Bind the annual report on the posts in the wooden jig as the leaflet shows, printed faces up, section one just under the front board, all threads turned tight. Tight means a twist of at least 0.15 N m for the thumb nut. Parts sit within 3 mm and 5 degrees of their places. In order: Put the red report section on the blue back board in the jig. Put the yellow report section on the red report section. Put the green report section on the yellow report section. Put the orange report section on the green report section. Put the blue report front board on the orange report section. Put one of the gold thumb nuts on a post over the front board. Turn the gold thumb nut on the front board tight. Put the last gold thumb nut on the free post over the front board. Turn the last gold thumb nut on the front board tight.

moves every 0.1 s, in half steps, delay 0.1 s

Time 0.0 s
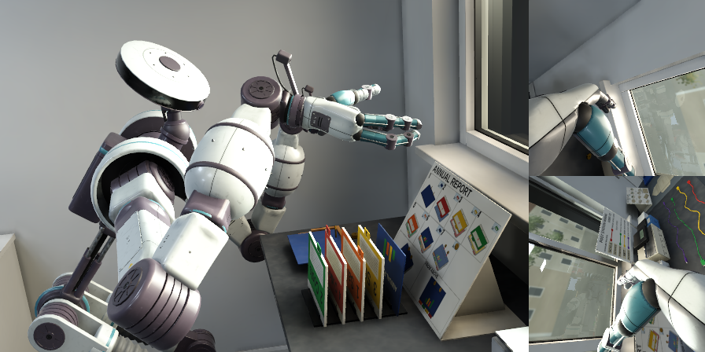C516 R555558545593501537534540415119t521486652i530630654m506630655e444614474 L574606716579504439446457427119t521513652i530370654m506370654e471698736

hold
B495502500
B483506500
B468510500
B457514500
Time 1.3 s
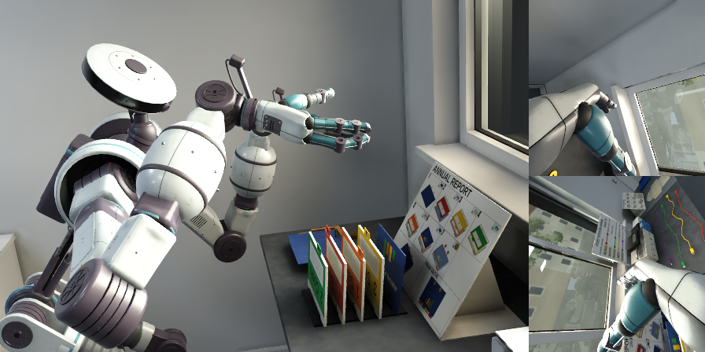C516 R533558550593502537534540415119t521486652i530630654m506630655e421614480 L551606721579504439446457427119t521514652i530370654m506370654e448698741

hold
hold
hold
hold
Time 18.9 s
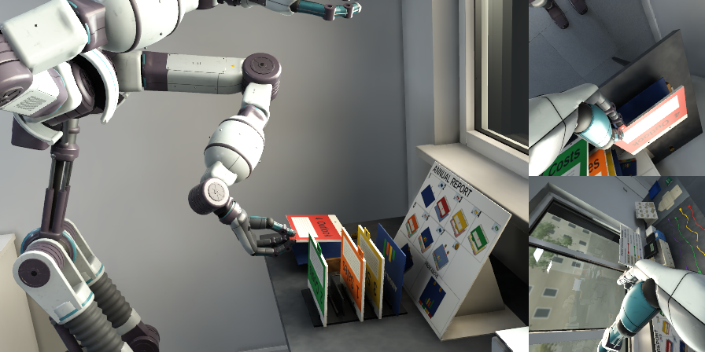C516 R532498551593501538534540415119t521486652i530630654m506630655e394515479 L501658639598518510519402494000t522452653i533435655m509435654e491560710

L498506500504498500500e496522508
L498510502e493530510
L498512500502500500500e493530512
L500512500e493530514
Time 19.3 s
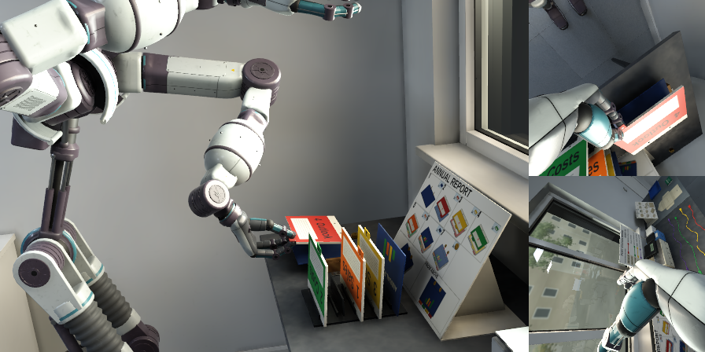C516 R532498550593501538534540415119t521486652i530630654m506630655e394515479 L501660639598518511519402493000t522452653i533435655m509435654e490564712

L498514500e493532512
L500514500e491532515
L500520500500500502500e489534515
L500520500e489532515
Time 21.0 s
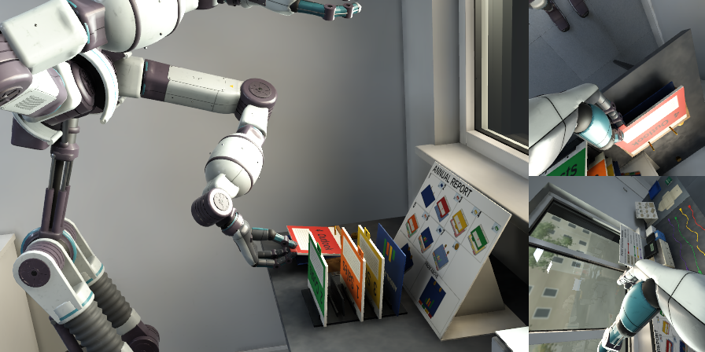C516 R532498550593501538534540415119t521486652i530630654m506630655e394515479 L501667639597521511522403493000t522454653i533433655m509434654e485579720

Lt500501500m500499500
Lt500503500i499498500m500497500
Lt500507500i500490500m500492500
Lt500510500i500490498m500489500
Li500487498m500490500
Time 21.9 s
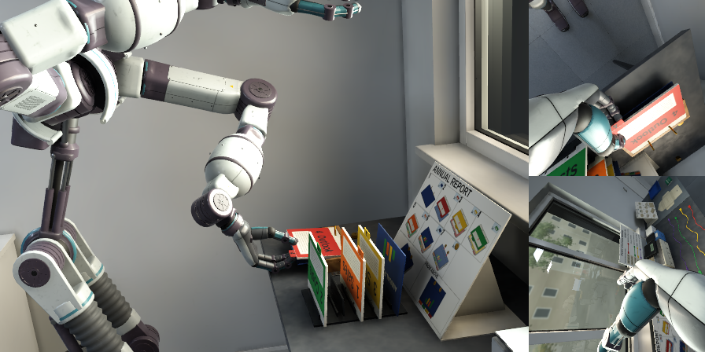C516 R532498550593501538534540415119t521486652i530630654m506630655e394515479 L501667639597521511522403493026t521464653i533415653m509420654e485579720

L498498500m499501500e493520512
L494500500e489524515
L492500498i500503500e489522511
L486500497e492518504
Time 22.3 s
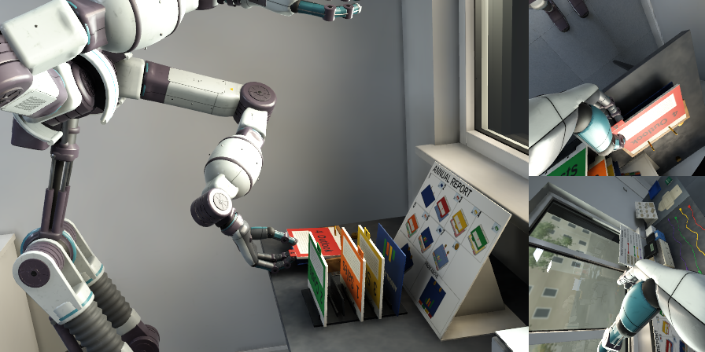C516 R532498550593501538534541415119t521486652i530630654m506630655e394515479 L500667639597521511522403493023t521463653i534419654m509421654e484583722

L480498497
L474494497i499502500
L470490496498498500500
L467484492492492498500m501500500
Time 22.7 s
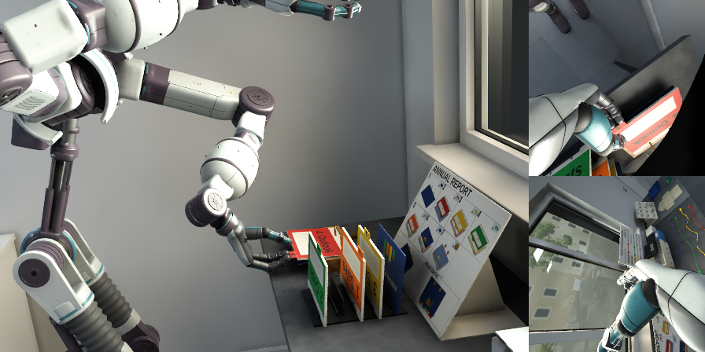C516 R532498550593501538534540415119t521486652i530630654m506630655e394515479 L496666638597521511522403493022t521463653i534421654m509420654e483585722

L469478490486484497500i500499500
L477474485478472497500
L487472483470464496500
L493470480464458494500
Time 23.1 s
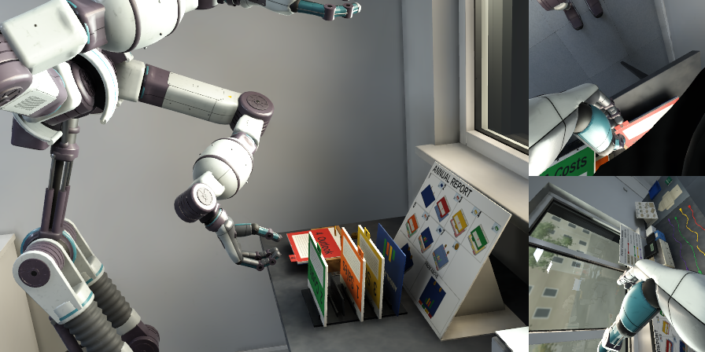C516 R532498550593501538534540415119t521486652i530630654m506630655e394515479 L490662636595522521521402506022t521463653i533421654m509421654e481590721

L497468480461456492500e490524495
L503464478460454492500e493516490
L507462476460454492500
L509462477461454492500
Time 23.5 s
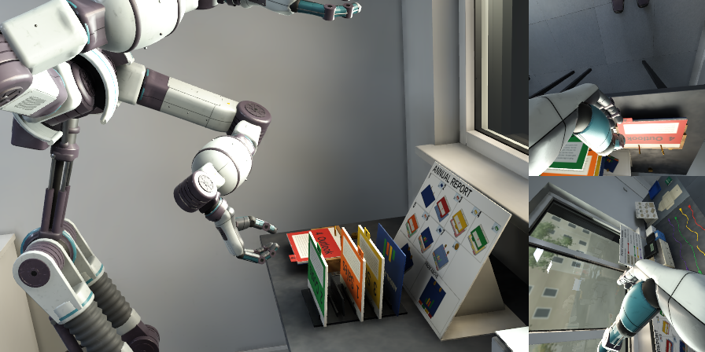C516 R532498550593501538534540415119t521486652i530630654m506630655e394515479 L489655633585527544509408539022t521463653i533421654m509421654e478596720

L513460477461456492500
L519458475461456492500
L524458473461456492500
L530456472461456492500
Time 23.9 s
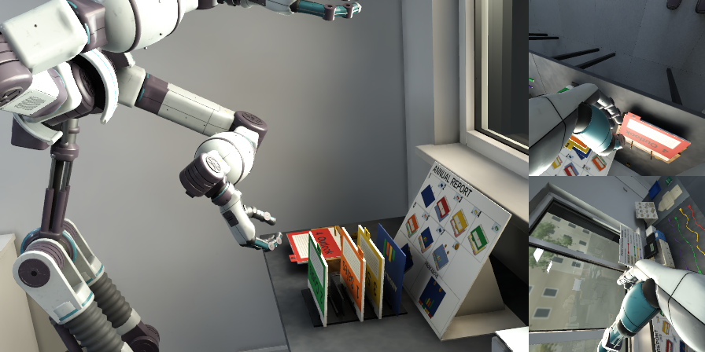C516 R532498550593501538534540415119t521486652i530630654m506630655e394515479 L491646629568540562487424564022t521463653i533421654m509421654e474603719

L534454472461456492500
L538454472461456492500e493514478
L544454469461456492500e495512476
L550456467461458492500e494512472
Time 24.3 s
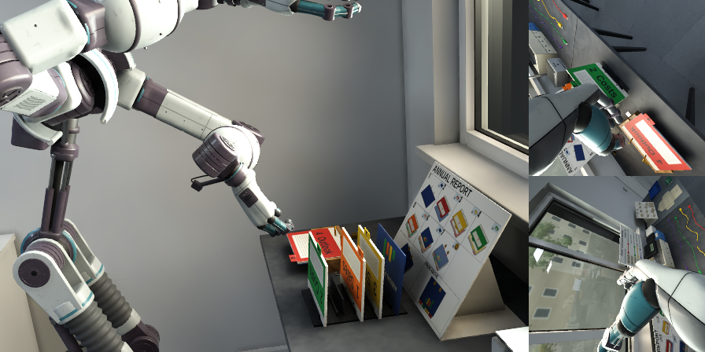C516 R532498550593501538534540415119t521486652i530630654m506630655e394515479 L497637623547557568459446574022t521463653i533421654m509421654e472608715

L554458469463458492500
L562458466463458492500
L568460464461458492500
L574464464461456490500
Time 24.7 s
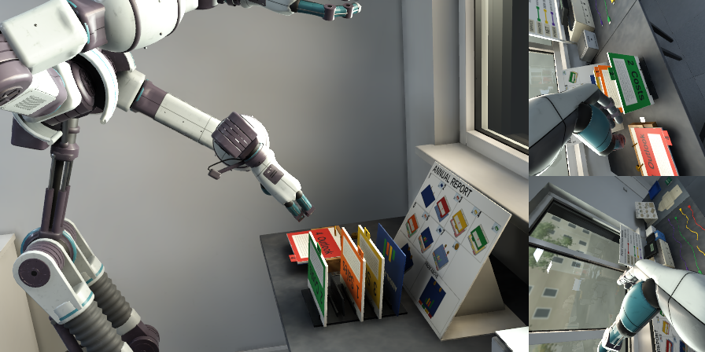C516 R532498550593501538534540415119t521486652i530630654m506630655e394515479 L508629616528574562433469567022t521463653i533421654m509421654e471611707

L576470466461456492500
L578476466461458492500e500500464
L578484466463458490500e519476481
L576494468463460490500e532456498
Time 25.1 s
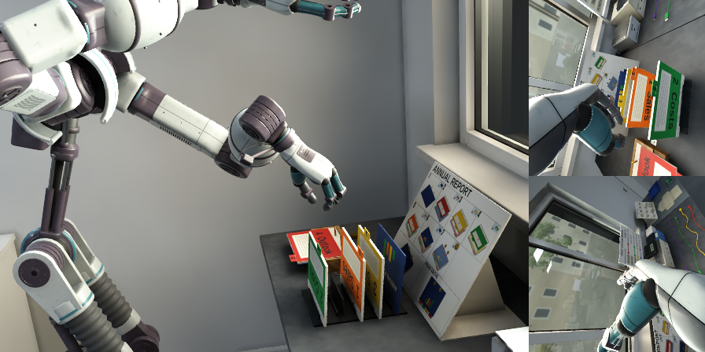C516 R532498550593501537534540415119t521486652i530630654m506630655e394515479 L524623607513589544412489547022t521463653i533421654m509421654e470613698

L571504472463460490500e533450508
L567514476461458492500e520464507
L559524479461458492500e512480505
L545534481465464492500e504496504
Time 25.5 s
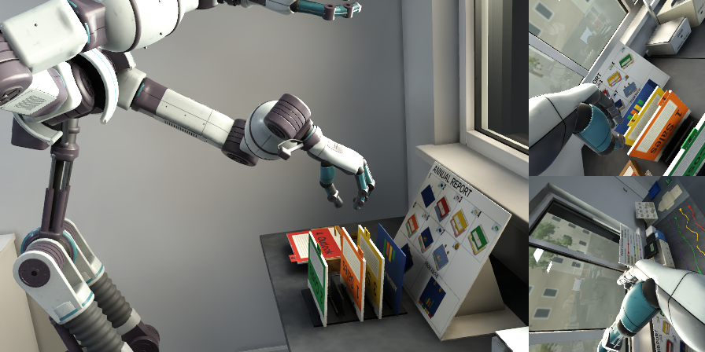C516 R532498550593501537534540415119t521486652i530630654m506630655e394514479 L539623600507597522401503517022t521463653i533421654m509421654e476604697

L533538486472470494500e502498508
L520538491480480495500e496504506
L510532495488488497500e492512502
L502526498
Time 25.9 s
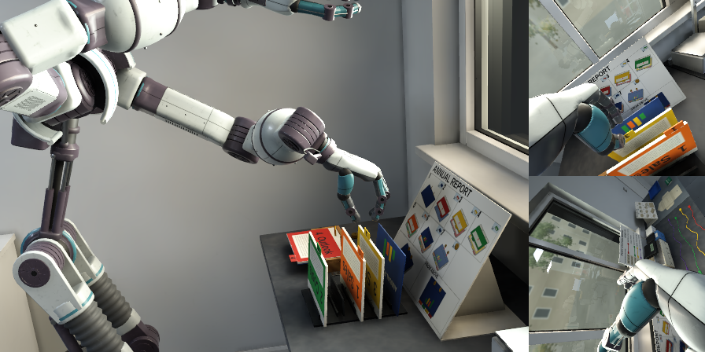C516 R532498550593501538534540415119t521486652i530630654m506630655e394515479 L547631596507600503401507492022t521463653i533421654m509421654e476603698

L500514500
L500506500500500498500
hold
hold
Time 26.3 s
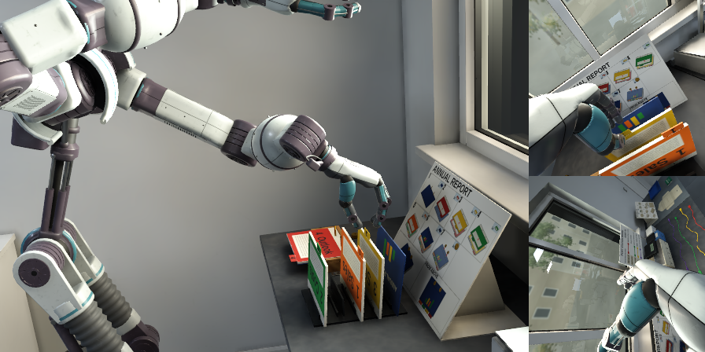C516 R532498550593501538534540415119t521486652i530630654m506630655e394515479 L548635596508600501401508490022t521463653i533421654m509421654e475605698

hold
hold
L500504500t500497500i500503500m500503500
L500510500t500496500i500504500m500505500
L498518500t500496500i500505500
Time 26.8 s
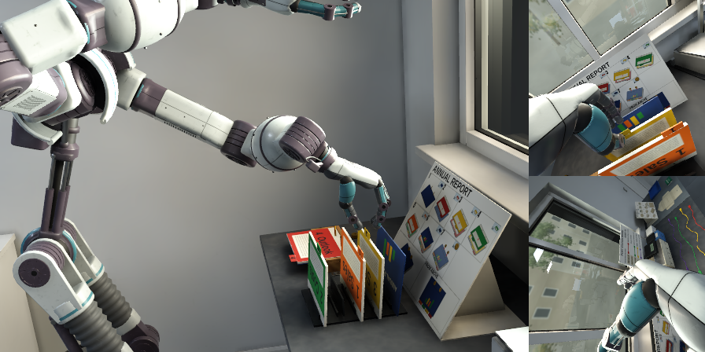C516 R532498550593501538534540415119t521486652i530630654m506630655e394515479 L548635596508600501401508490019t521462653i533422655m509422654e475605698

L498524500t500496500i500505500m500505500
L498526502t500496500i500505500m500505500
L500522502500498502500t500496500i500505500m500505500
L500512500t500496500i500505500m500505500
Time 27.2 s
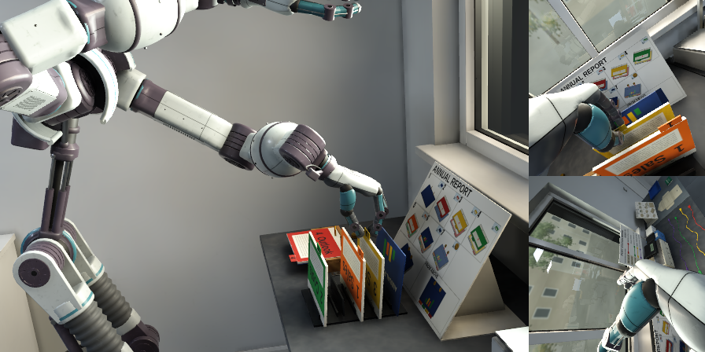C516 R532498550593501538534540415119t521486652i530630654m506630655e394515479 L547640596508600501401508490008t522457653i533428655m509428654e473607698

L500506500500500500500t500496500i500505500m500505500
Lt500496500i500505500m500505500
Lt500498500i500502500m500501500
Lt500495498i500502498m499502498
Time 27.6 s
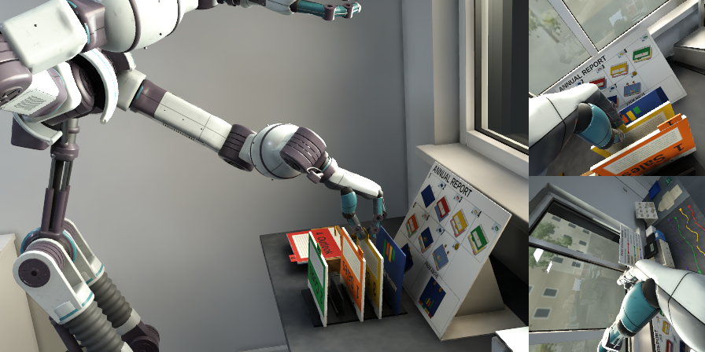C516 R532498550593501538534540415119t521486652i530630654m506630655e394515479 L547641596508600501401508489000t522454654i534433655m510433655e473608698

Lt500494498i499502499
L502498500500500502500t500493498i499504499m499505499
L502492500500500504500t500492498i499505499m500505499e508490500
L504478500499500510500e520470503
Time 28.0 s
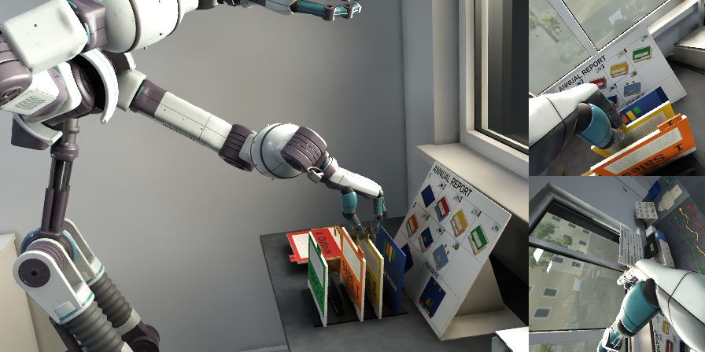C516 R532498550593501538534540415119t521486652i530630654m506630655e394515479 L547641596507600501401507489000t522453653i533434655m509434655e473608698

L508458502497500516500t501490497e530448502
L512432501497500518500e540424502
L512414501497500520500t501488496i499505498m499505498e546412501
L512400501499500514500e546400505
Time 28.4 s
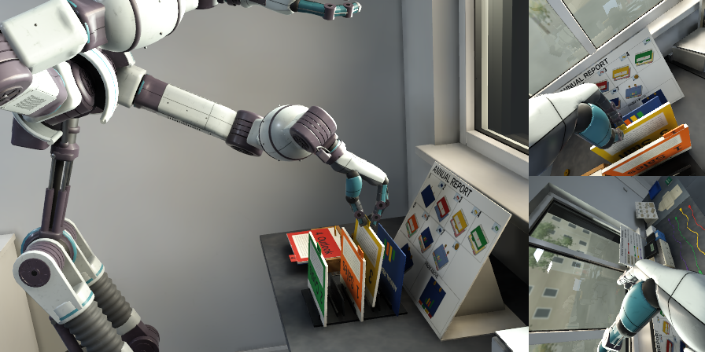C516 R532498550593501538534540415119t521486652i530630654m506630655e394515479 L549631596496600499401496489000t522453653i534434655m509435655e479598698

L510390501500500508500t501487496i499506498e540404504
L512384497t501486495m499506497e536396502
L510386495500502502500e530400498
L508382492502506502500t501484495i498508497m499507497e526382497
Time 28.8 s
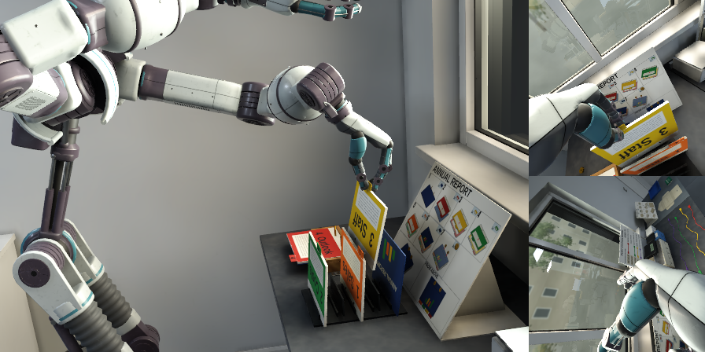C516 R532498550593501538534540415119t521486652i530630654m506630655e394515479 L551608596491600500401491489000t522452653i534434655m509435654e488577699

L501388490506510502500e524362497
L492396492514516501500t501483494m500507497e518348499
L480408499518524505500t502482493i498509496m500508496e508354500
L469422510524532505500t502481493e500388502
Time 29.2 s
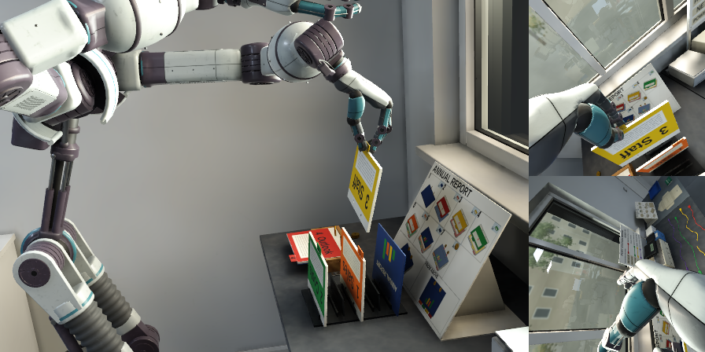C516 R532498550593501538534540415119t521486652i530630654m506630655e394515479 L550585594490599508400490498000t522452653i534435655m509435654e493548698

L459440518528538504500t502480492e496426504
L451468525530540506500e497456510
L450482531532542506500t502478491i497510496m498509495
L446500535535542508500
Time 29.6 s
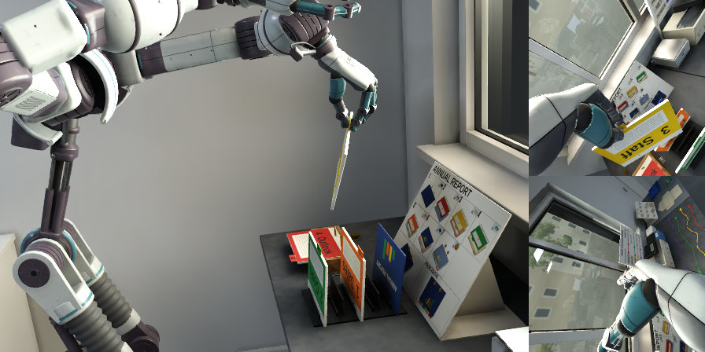C516 R532498550593501538534540415119t521486652i530630654m506630655e394515479 L541574600493595532404485524000t522452653i534435654m510435654e492530700

L444510535535544508500t502477491i497511496m498510495
L444518535534544506500t502476490i497512495
L444524535534544506500e497484518
L444532539535544508500t502475490i497513495m499510495e497486516
